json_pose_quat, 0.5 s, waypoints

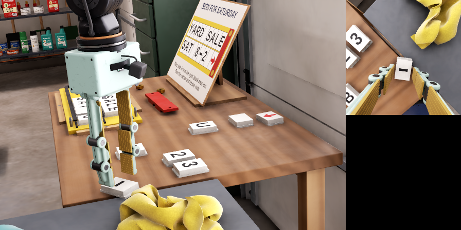R 687 -374 50, 0 1 -100, -79 -62 0, 52. Camera 587 -1341 456, 21 93 -30, 96 -25 -9
{"arm": {"position": [0.687, -0.374, 0.050], "rotation": [0.003, -0.900, 0.437, 0.004], "gripper": 0.052}}

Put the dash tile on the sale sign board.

{"arm": {"position": [0.687, -0.375, 0.030], "rotation": [-0.001, -0.900, 0.436, 0.000]}}
